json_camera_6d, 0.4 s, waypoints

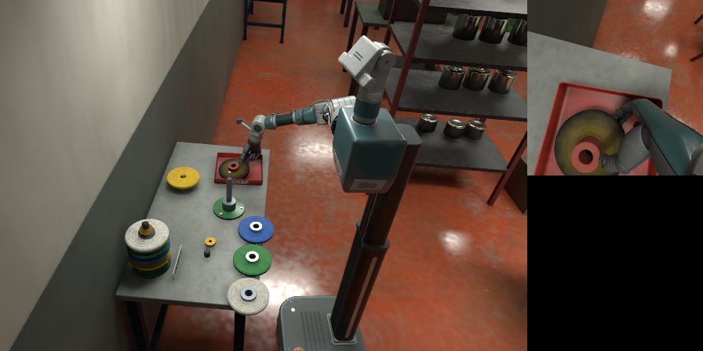R -102 -65 1984, -46 89 4, 18 5 98, 58, tips 17 7 124, 23 81 126, 5 80 127, -10 40 66, -21 39 60. Base. Camera 1246, 6 -78 -63
{"arm": {"position": [-0.102, -0.065, 1.984], "rotation": [-0.869, -0.459, 0.185, 0.182, 0.051, 0.982], "gripper": 0.058, "thumb": [0.017, 0.007, 0.124], "index": [0.023, 0.081, 0.126], "middle": [0.005, 0.080, 0.127], "ring": [-0.010, 0.040, 0.066], "little": [-0.021, 0.039, 0.060]}, "base": [0.000, 0.000, 0.000]}

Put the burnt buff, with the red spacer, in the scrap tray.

{"arm": {"position": [-0.090, -0.082, 1.989], "rotation": [-0.872, -0.452, 0.187, 0.194, 0.032, 0.981], "gripper": 0.062, "thumb": [0.016, 0.006, 0.124], "index": [0.021, 0.088, 0.127], "middle": [0.005, 0.080, 0.127], "ring": [-0.010, 0.041, 0.066], "little": [-0.021, 0.039, 0.059]}, "base": [0.000, 0.000, 0.000]}
